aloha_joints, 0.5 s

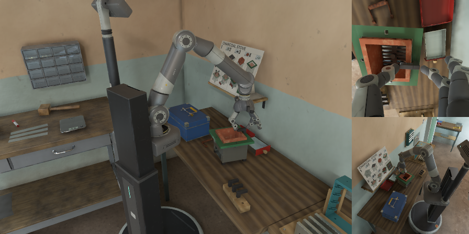R joints 17 21 -17 111 -6 57 -23, 485 -257 200, 1 0 -100, 85 -52 0, 54, tips 0 -40 176, 30 95 176, 0 37 178, -30 95 176. Torso joints 793. Base. Camera -662 -985 931, 59 67 -45, 73 -68 -5
[0.292, 0.374, -0.302, 1.933, -0.109, 0.993, -0.396, 0.35, 0.000, -0.040, 0.176, 0.030, 0.095, 0.176, 0.000, 0.037, 0.178, -0.030, 0.095, 0.176, 0.793, 0.000, 0.000, 0.000]

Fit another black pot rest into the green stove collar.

[0.401, 0.294, -0.341, 2.006, -0.135, 1.018, -0.571, 0.43, 0.000, -0.046, 0.176, 0.030, 0.118, 0.162, 0.000, 0.043, 0.178, -0.030, 0.120, 0.161, 0.793, 0.000, 0.000, 0.000]
